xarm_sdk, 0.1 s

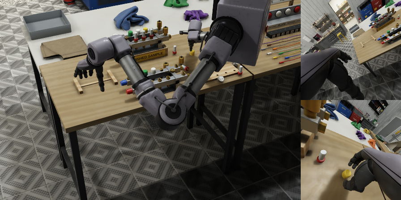R 375 -641 67, 0 0 -100, 26 -97 0, 46, tips 15 16 124, 23 77 125, 5 77 125, -11 40 66, -27 37 59. L 480 400 458, 0 0 -100, -82 57 0, 96, tips 15 12 123, 26 -105 124, 5 -106 125, -16 -106 122, -40 -102 103. Base. Camera -173 1490 1335, 29 -74 -61, -93 -36 -1
right.set_servo_cartesian([375.0, -641.5, 67.3, 179.9, -0.1, 15.1])
right.set_gripper_position(407)
right.move_thumb(14.6, 16.4, 124.0)
right.move_index(23.2, 77.3, 125.5)
right.move_middle(5.0, 77.4, 125.4)
right.move_ring(-11.3, 40.4, 65.9)
right.move_little(-27.0, 37.5, 59.2)
left.set_servo_cartesian([480.1, 399.7, 458.0, -179.9, -0.2, -125.0])
left.set_gripper_position(850)
left.move_thumb(15.0, 12.0, 123.1)
left.move_index(25.9, -105.4, 124.4)
left.move_middle(5.0, -106.2, 125.3)
left.move_ring(-16.1, -106.3, 121.7)
left.move_little(-39.7, -102.0, 103.2)
base.move(0.0, 0.0, 0.0)

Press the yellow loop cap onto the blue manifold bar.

right.set_servo_cartesian([369.4, -660.9, 55.3, 179.9, -0.1, 15.0])
right.set_gripper_position(411)
right.move_thumb(14.7, 16.2, 124.0)
right.move_index(22.9, 77.8, 125.5)
right.move_middle(5.0, 77.8, 125.4)
right.move_ring(-11.5, 40.3, 65.4)
right.move_little(-27.1, 37.6, 59.1)
left.set_servo_cartesian([480.1, 399.9, 458.1, -180.0, -0.2, -125.0])
left.move_thumb(15.0, 11.9, 123.1)
base.move(0.0, 0.2, 0.0)
